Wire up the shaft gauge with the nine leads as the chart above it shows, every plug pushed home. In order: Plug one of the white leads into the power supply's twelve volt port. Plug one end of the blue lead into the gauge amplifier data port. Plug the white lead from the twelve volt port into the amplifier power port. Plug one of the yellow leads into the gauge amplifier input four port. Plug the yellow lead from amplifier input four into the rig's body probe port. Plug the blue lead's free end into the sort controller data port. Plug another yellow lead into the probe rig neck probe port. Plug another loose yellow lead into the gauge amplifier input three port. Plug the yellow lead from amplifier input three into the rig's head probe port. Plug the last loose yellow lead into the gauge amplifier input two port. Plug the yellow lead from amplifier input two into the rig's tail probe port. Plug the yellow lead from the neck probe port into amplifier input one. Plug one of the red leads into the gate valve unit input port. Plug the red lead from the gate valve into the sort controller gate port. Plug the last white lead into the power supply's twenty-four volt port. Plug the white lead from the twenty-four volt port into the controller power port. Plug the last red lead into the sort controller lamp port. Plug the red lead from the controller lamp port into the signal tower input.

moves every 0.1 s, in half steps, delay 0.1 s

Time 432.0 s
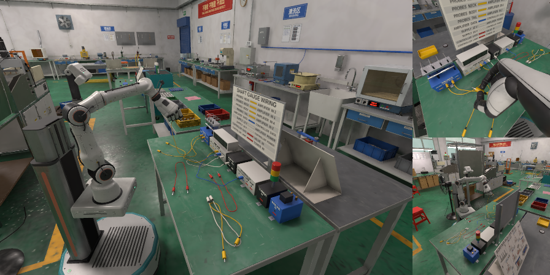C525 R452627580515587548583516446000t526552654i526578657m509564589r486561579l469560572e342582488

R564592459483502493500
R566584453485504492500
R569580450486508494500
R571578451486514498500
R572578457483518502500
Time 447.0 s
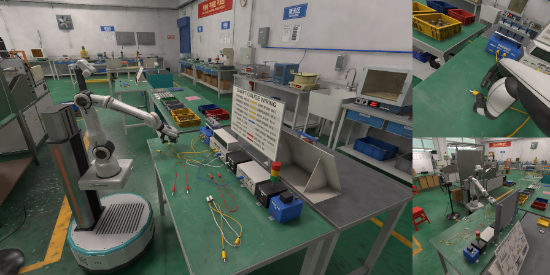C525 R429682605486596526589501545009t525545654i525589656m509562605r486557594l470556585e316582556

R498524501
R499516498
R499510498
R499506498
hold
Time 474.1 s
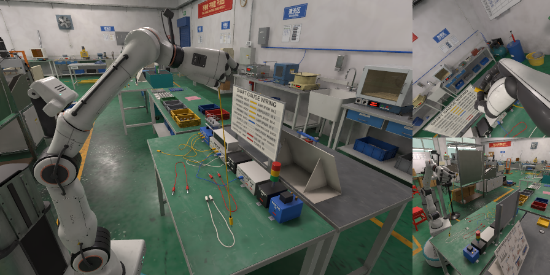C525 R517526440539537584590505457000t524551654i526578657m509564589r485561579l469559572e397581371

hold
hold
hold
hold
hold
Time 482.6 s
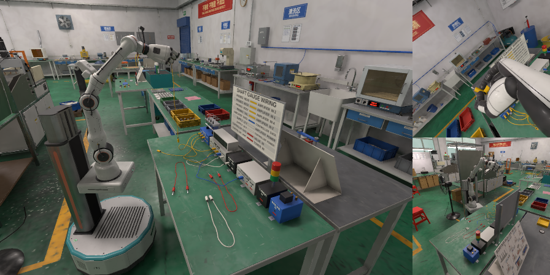C525 R448526614540537584589505455000t524551654i526578657m509564589r485561579l469559572e326581547

hold
hold
hold
hold
hold
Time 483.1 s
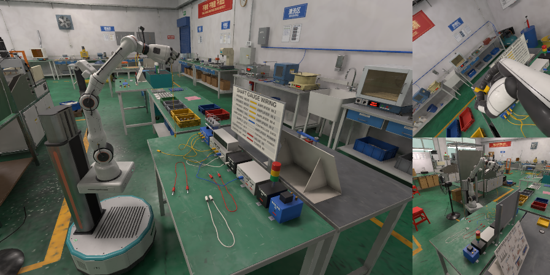C525 R448526614540537584589505455000t524551654i526578657m509564589r485561579l469559572e326581547

hold
hold
hold
hold
hold
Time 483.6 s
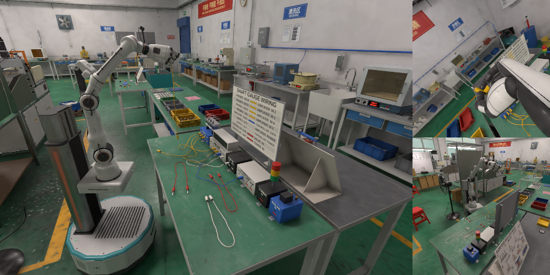C525 R448526614540537584589505455000t524551654i526578657m509564589r485561579l469559572e326581547

hold
hold
hold
hold
hold
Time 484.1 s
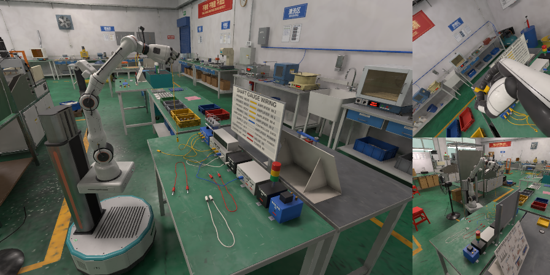C525 R448526614540537584589505455000t524551654i526578657m509564589r485561579l469559572e326581547

hold
hold
hold
hold
hold
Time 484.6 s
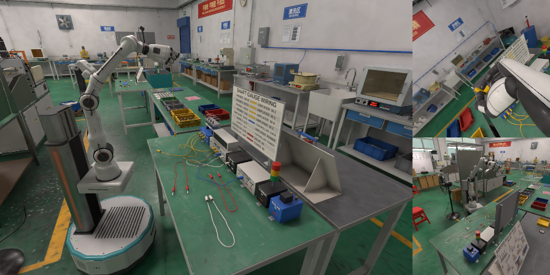C525 R448526614540537584589505455000t524551654i526578657m509564589r485561579l469559572e326581547

hold
Rt501513494i503487493
hold
hold
hold
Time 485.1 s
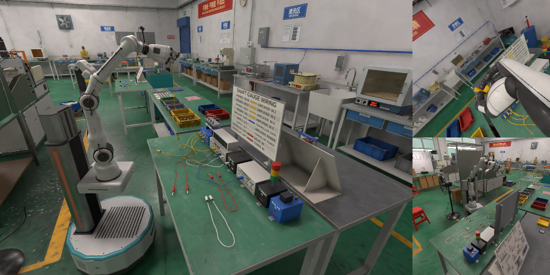C525 R448526614540537584589505455000t524551654i528578657m509564589r485561579l469559572e326581547

hold
hold
hold
hold
hold
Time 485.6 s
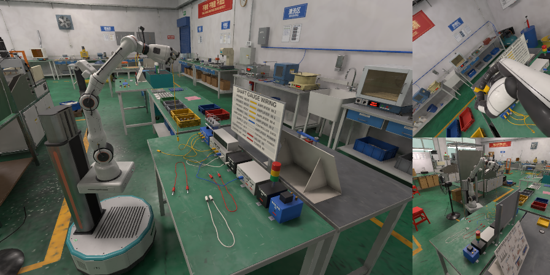C525 R448526614540537584589505455000t524551655i528578657m509564589r485561579l469559572e326581547

hold
hold
hold
hold
hold
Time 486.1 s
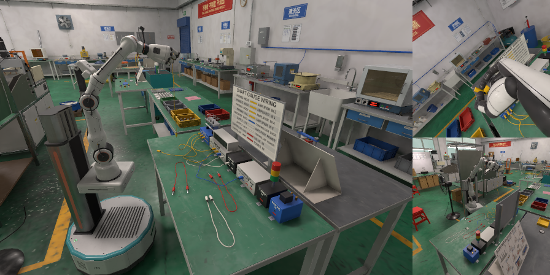C525 R448526614540537584589505455000t524551655i528578657m509564589r485561579l469559572e326581547

hold
hold
hold
hold
hold
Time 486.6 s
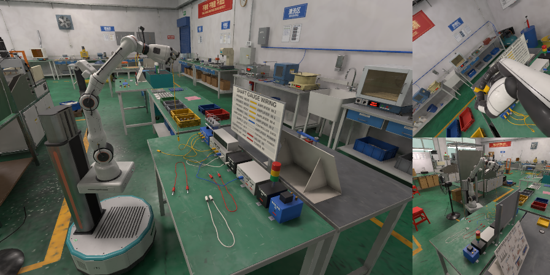C525 R448526614540537584589505455000t524551655i528578657m509564589r485561579l469559572e326581547

hold
hold
hold
hold
hold
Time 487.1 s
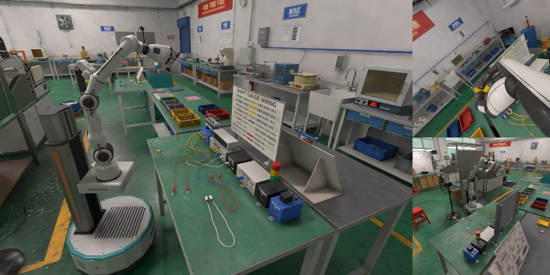C525 R448526614540537584589505455000t524551655i528578657m509564589r485561579l469559572e326581547

hold
hold
hold
hold
hold
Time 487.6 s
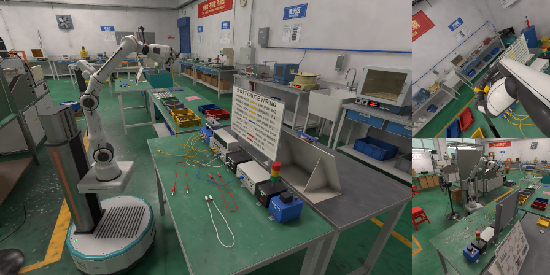C525 R448526614540537584589505455000t524551655i528578657m509564589r485561579l469559572e326581547

Rt503513494i501488493
hold
hold
hold
hold
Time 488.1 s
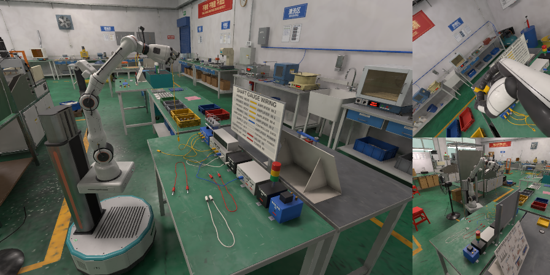C525 R448526614540537584589505455000t525551655i527578657m509564589r485561579l469559572e326581547

hold
hold
hold
hold
hold
